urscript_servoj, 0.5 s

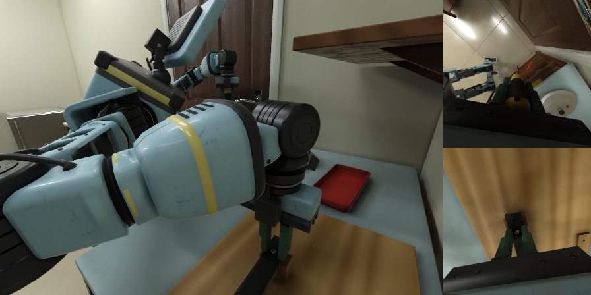R joints 138 97 -95 116 -88 99 -24, 367 -514 75, 0 0 -100, 69 -73 0, 20. L joints 157 54 -94 113 118 -103 138, 428 253 229, -2 -1 -100, 97 -24 -1, 33. Torso joints 304. Base. Camera 248 -761 349, 13 93 -33, 99 -15 -3
servoj([2.4168, 1.6940, -1.6646, 2.0281, -1.5308, 1.7316, -0.4184]) # right
rq_move(209) # right
servoj([2.7362, 0.9398, -1.6480, 1.9735, 2.0644, -1.7907, 2.4067]) # left
rq_move(179) # left
set_torso([0.304])
set_base([0.000, 0.000, 0.0000])

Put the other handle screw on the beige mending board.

servoj([2.4243, 1.6830, -1.5841, 2.1810, -1.4531, 1.7947, -0.2460]) # right
servoj([2.7362, 0.9394, -1.6479, 1.9726, 2.0645, -1.7911, 2.4063]) # left
rq_move(255) # left
set_base([0.000, 0.000, -0.0002])
